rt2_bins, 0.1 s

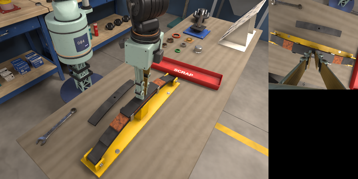R 905 -278 157, 0 0 -100, -18 98 0, 16. Camera 1173 -673 645, -43 56 -71, 78 62 2

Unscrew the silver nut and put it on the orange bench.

0 127 128 128 128 128 159 255
